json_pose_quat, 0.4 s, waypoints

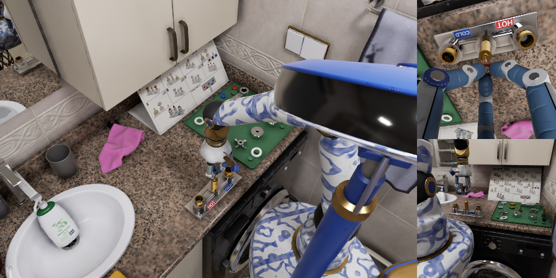R 349 233 145, 1 -1 -100, 15 99 -1, 7, tips 0 -10 145, 11 6 145, -11 5 145. Base. Camera -260 428 1071, 61 -17 -77, -26 -97 1
{"arm": {"position": [0.349, 0.233, 0.145], "rotation": [0.004, 0.076, 0.997, -0.004], "gripper": 0.007, "thumb": [0.000, -0.010, 0.145], "index": [0.011, 0.006, 0.145], "middle": [-0.011, 0.005, 0.145]}, "base": [0.000, 0.000, 0.000]}

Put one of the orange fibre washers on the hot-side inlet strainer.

{"arm": {"position": [0.316, 0.285, 0.115], "rotation": [-0.001, 0.063, 0.998, 0.001], "gripper": 0.000, "thumb": [0.000, -0.006, 0.142], "index": [0.002, 0.001, 0.140], "middle": [-0.002, 0.001, 0.140]}}
